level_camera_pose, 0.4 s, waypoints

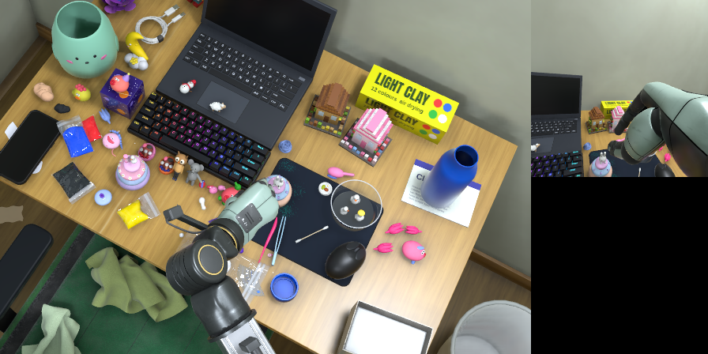R 64 1223 479, 0 84 55, 82 -32 47, 3, tips 16 34 123, 16 60 125, 6 44 74, -10 40 66. Camera 1470, 7 92 38, 100 -8 0
R516806370500584555582468547003t500500500i500500500m500500500r500500500

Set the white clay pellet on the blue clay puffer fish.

R496816372523596514566474571009t500496501i499503501m500500501r500500501
